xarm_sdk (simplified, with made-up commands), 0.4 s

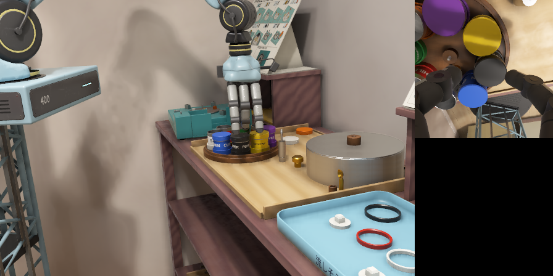R 556 285 122, 0 0 -100, 20 -98 0, 55, tips 0 -40 175, 30 101 173, 0 38 176, -30 100 173. Camera 700 -925 402, -20 95 -26, 98 18 -7
arm.set_servo_cartesian([556.1, 285.2, 121.6, 179.8, 0.0, 11.5])
arm.set_gripper_position(305)
arm.move_thumb(0.0, -40.2, 174.8)
arm.move_index(30.3, 100.7, 173.4)
arm.move_middle(0.0, 37.7, 176.4)
arm.move_ring(-30.3, 100.0, 173.2)

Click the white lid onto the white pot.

arm.set_servo_cartesian([591.9, 326.7, 141.2, 179.8, 0.0, 28.2])
arm.set_gripper_position(339)
arm.move_thumb(0.0, -42.2, 175.3)
arm.move_index(30.3, 123.5, 158.0)
arm.move_middle(0.0, 40.7, 177.7)
arm.move_ring(-30.3, 122.4, 159.0)
